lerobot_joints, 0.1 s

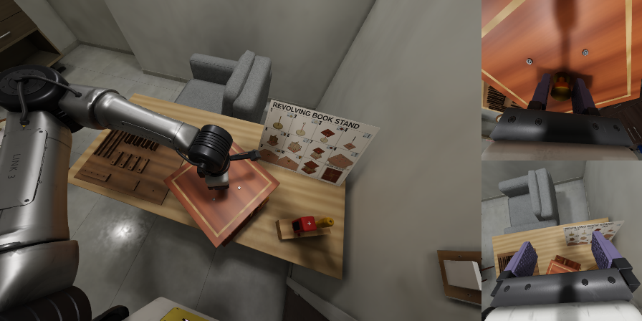R joints 129 -2 -96 45 -86 85 -132, 647 30 726, 64 0 -77, 0 -100 0, 94. L joints 97 40 -102 131 -91 80 -156, 371 128 299, 0 0 -100, -92 -39 0, 39. Torso joints 437. Base. Head 17 63. Camera 220 19 766, 43 13 -89, 30 -95 0
{"right_j1.pos": 128.8, "right_j2.pos": -2.3, "right_j3.pos": -96.3, "right_j4.pos": 45.3, "right_j5.pos": -86.3, "right_j6.pos": 84.9, "right_j7.pos": -132.3, "right_grip.pos": 100, "left_j1.pos": 97.2, "left_j2.pos": 39.7, "left_j3.pos": -102.5, "left_j4.pos": 131.4, "left_j5.pos": -91.1, "left_j6.pos": 80.3, "left_j7.pos": -156.1, "left_grip.pos": 41, "t1.pos": 436.8, "forward.pos": 0.0, "left.pos": 0.0, "turn_left.pos": 0.0, "pan.pos": 17.3, "tilt.pos": 63.1}

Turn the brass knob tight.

{"right_j1.pos": 128.8, "right_j2.pos": -2.3, "right_j3.pos": -96.3, "right_j4.pos": 45.3, "right_j5.pos": -86.3, "right_j6.pos": 84.9, "right_j7.pos": -132.3, "right_grip.pos": 100, "left_j1.pos": 97.2, "left_j2.pos": 39.7, "left_j3.pos": -102.5, "left_j4.pos": 131.4, "left_j5.pos": -91.2, "left_j6.pos": 80.3, "left_j7.pos": -144.6, "left_grip.pos": 41, "t1.pos": 436.9, "forward.pos": 0.0, "left.pos": 0.0, "turn_left.pos": 0.0, "pan.pos": 17.3, "tilt.pos": 63.1}
